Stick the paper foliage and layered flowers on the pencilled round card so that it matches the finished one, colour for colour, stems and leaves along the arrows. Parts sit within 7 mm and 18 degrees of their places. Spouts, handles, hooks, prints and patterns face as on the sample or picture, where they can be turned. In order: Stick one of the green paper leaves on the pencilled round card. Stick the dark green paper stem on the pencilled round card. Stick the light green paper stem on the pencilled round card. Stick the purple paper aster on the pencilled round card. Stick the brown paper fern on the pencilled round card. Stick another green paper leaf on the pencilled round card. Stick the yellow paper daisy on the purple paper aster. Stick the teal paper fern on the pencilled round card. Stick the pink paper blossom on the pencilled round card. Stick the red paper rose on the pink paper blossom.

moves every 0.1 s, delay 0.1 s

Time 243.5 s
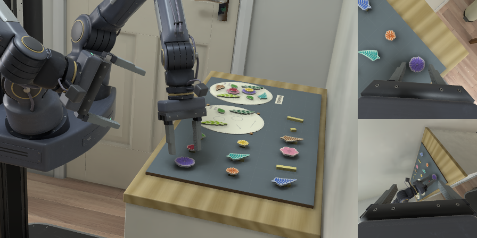C523 R483604507580542543463591480110e385541528 L515654549516595472413500451060e490551626

hold
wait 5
L500500502
hold
hold
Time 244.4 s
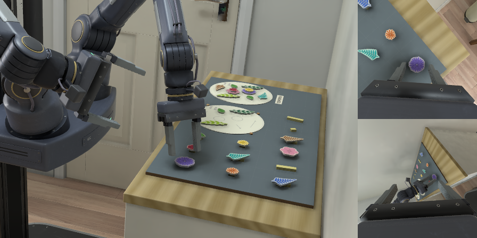C523 R483604507580542543463591480110e385541528 L515654549516595472413500451060e490551626

hold
L500505500
L501511498
L502513497
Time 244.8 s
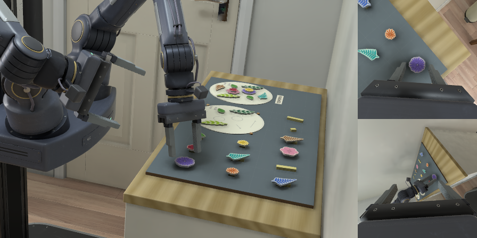C523 R483604507580542543463591480110e385541528 L516657549516595472413500451060e490552625

L502510497
L501507498
L500505499
hold
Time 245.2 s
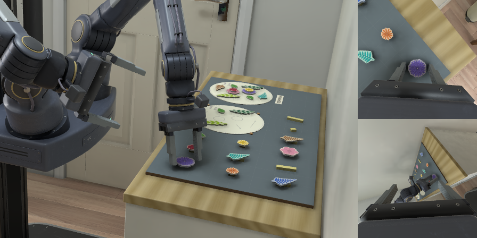C523 R483604507580542543463591480110e385541528 L516660548516595472413500451060e491554622

L500500501
hold
L500499501500499499487
hold
L499499501500500500500
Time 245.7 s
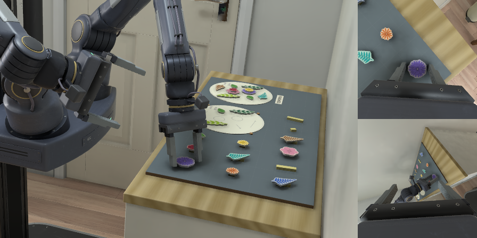C523 R483604507580542543463591480110e385541528 L517660548517595472413501450060e490554622

hold
hold
L499500501
L501500502
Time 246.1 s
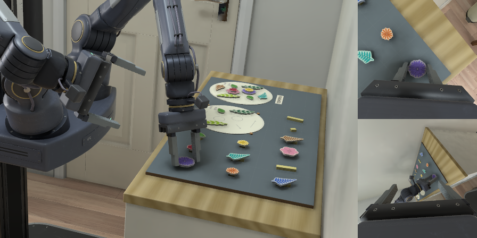C523 R483604507580542543463591480110e385541528 L517660548516595472413500450049e491554622

L503500503
L506500505
L509499506e507502507
R500499502 L509496506
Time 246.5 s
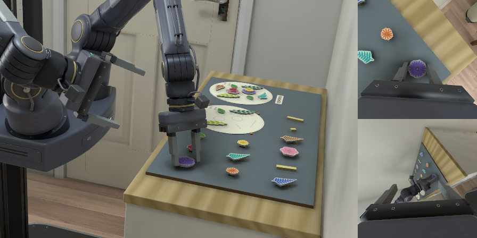C523 R483604507580542543463591480110e385541528 L518660548516595472413500450049e492555623

L506491505
L503490504
hold
L500497502
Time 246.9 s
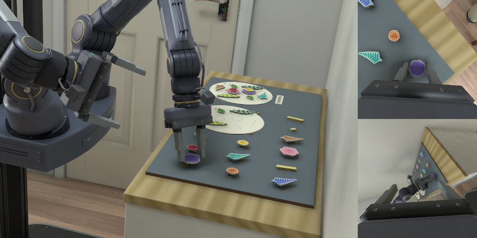C523 R483604507580542543463591480110e385542528 L520657550516595472413500451047e493554626

hold
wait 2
L500493502
L502487506
L506484515
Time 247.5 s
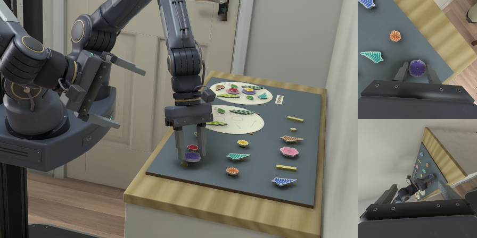C523 R483604507580542543463591480110e385542528 L520655550516595472413500451047e493553628

L511485525
L517487536
L521490544
L522493548
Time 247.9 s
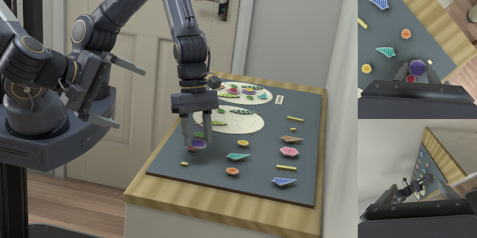C523 R483604507580542543463591480110e385542528 L527650564516595472413500451047e494549640

L522495548
L522497548
L522499548
L522500548
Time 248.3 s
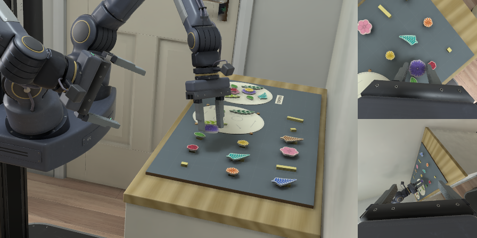C523 R483604507580542543463591480110e385542528 L536648583516595472413500451047e495547655

L522500547
L523499548
L523500549
L522501548
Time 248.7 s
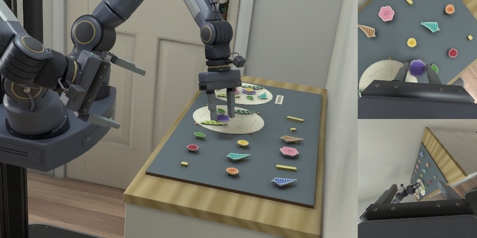C523 R483604507580542543463591480110e385542528 L545648603516595472413500451047e494548668

L522504547
L521507545
L520510543
L517511536
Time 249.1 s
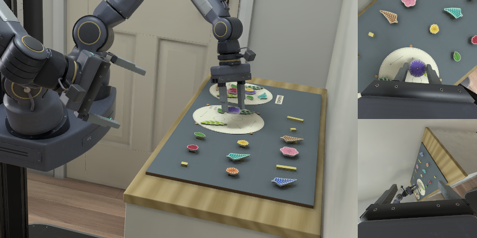C523 R483604507580542543463591480110e385542528 L553651619516595472413500451047e495550679

L512512528
L507509516
L503506507
hold
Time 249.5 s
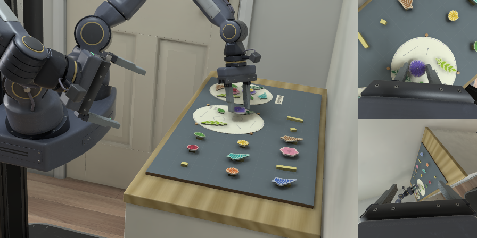C523 R483604507580542543463591480110e385542528 L557655629516595472413500451047e496553682

hold
L499500500
hold
L499500501499500500500
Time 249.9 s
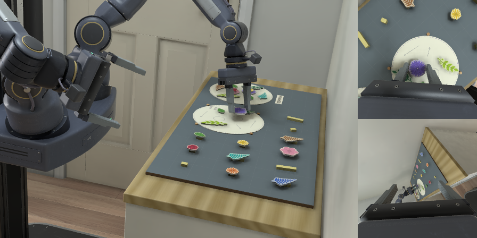C523 R483604507580542543463591480110e385542528 L557656629516595472413500451047e497553682

hold
hold
hold
L500499500
L500500500
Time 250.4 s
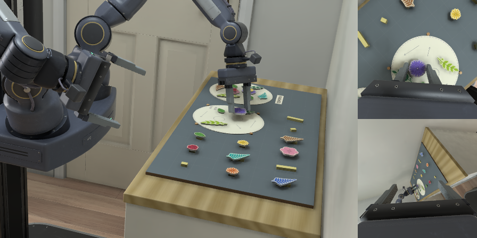C523 R483604507580542543463591480110e385542528 L558656629516594471413500451047e497554683

L499505500
L499511500
L499513500
L499510500
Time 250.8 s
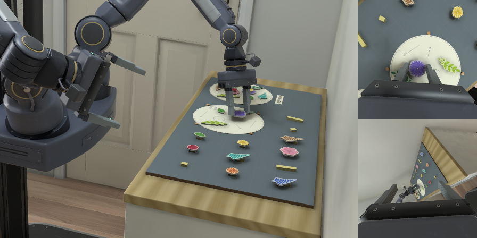C523 R483604507580542543463591480110e385542528 L558660629516594471413500451047e499555682

L499505500
L499503500
hold
L500502500501501500505
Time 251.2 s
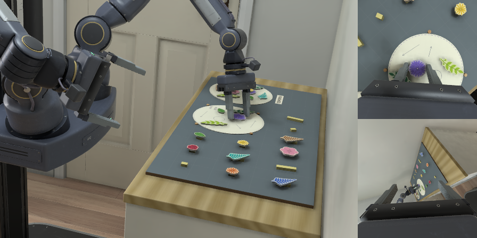C523 R483604507580542543463591480110e385542528 L557661629516594471413500451048e499556682

L500501500
L500500500500500500500
hold
L499499501
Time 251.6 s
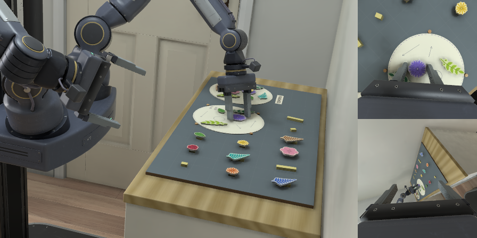C523 R483604507580542543463591480110e385542528 L558661629516595472413500451053e500556682

hold
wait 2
L499498500
L499496500
L499492500
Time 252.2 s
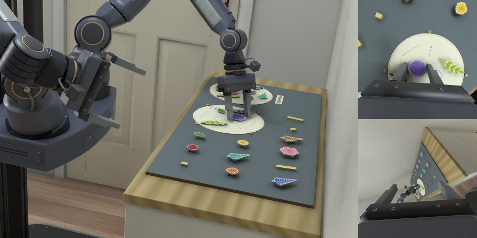C523 R483604507580542543463591480110e385542528 L557661629516595472413500451053e499556682

L500490501500500500491
L501487500500498500500
L502485498500494500500
L506484492499489499500
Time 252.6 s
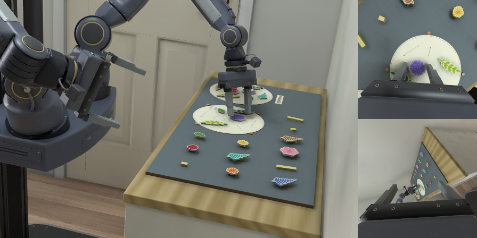C523 R483604507580542543463591480110e385542528 L558656628517595472415500448044e497553681

L511486486499484499500
L517488479499482500500
L521490475500482500500
L522493474500482499500e510503471
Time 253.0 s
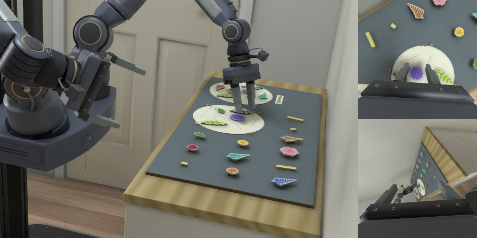C523 R483604507580542543463591480110e385542528 L564651622523594475427500431044e498552672

L521495474500482499500
L522497473499481499500
L522499473499482499500
L522500473499482499500
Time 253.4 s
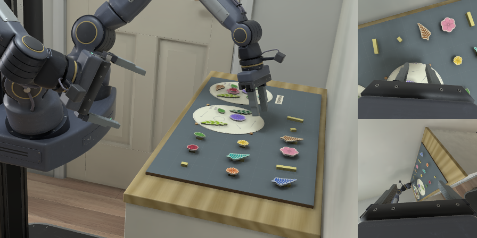C523 R483604507580542543463591480110e385542528 L574650610530594483450500413044e502554659

L521501474500482499500
L521503475500482499500
L520505475500482499500
L516506481499482499500
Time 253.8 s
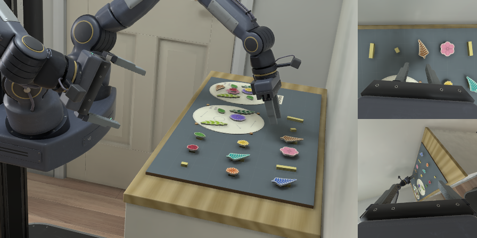C523 R483604507580542543463591480110e385542528 L583651599534594491474500404044e506560644

L512505486499483498500
L507503493500488499500
L503502497500494499500
L501501501500498500500
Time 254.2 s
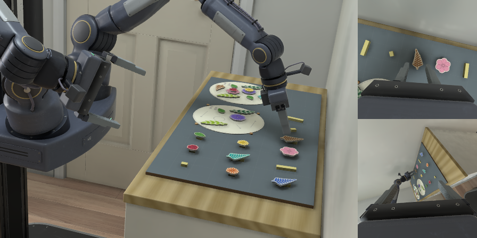C523 R483604507580542543463591480110e385542528 L587653595536593497491500400044e507564636

hold
L499500501
L499500501
hold
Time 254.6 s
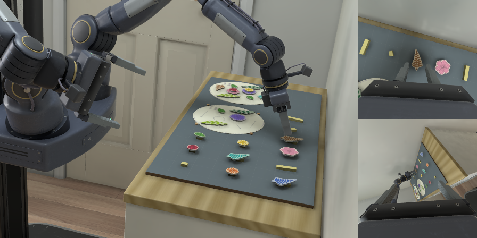C523 R483604507580542543463591480110e385542528 L587654595536593497491500400044e507564636

hold
L501506501
L503512500
L504514500
L503511500
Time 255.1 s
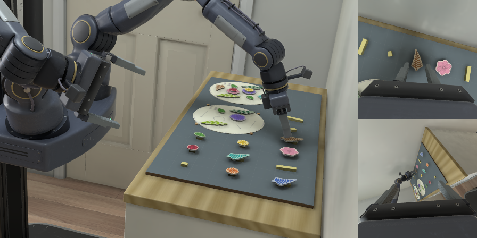C523 R483604507580542543463591480110e385542528 L588658594536593497491500400044e509567635

L503507501
L502505501
hold
hold
